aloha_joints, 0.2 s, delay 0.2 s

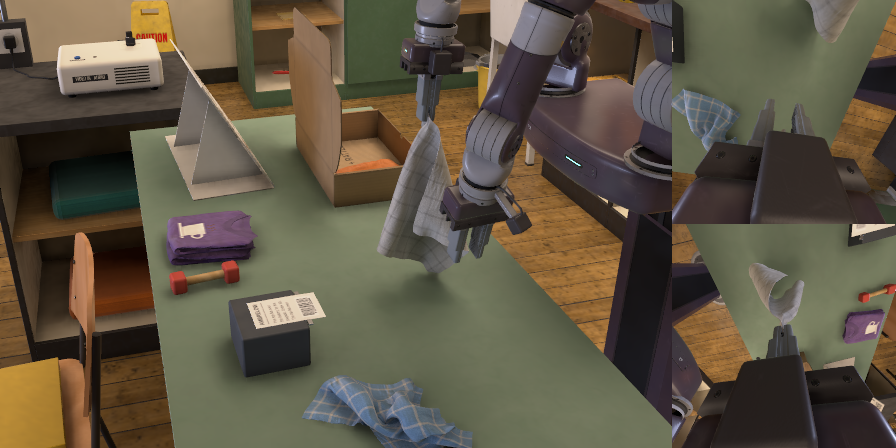R joints -25 6 12 114 -2 44 -64, 372 -52 335, 8 1 -100, 100 1 8, 2. L joints 7 12 42 104 36 29 -124, 378 162 184, 1 -28 -96, -100 -9 2, 27. Torso joints 810. Base. Camera 847 1189 815, -22 -86 -47, -97 25 -1
[0.115, 0.203, 0.737, 1.808, 0.627, 0.504, -2.163, 0.29, -0.430, 0.099, 0.206, 1.995, -0.034, 0.762, -1.125, 0.02, 0.810, 0.000, 0.000, 0.000]

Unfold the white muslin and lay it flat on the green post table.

[0.204, 0.252, 0.872, 1.675, 0.873, 0.663, -2.568, 0.26, -0.440, 0.107, 0.203, 1.985, -0.053, 0.779, -1.095, 0.00, 0.810, 0.000, 0.000, 0.000]
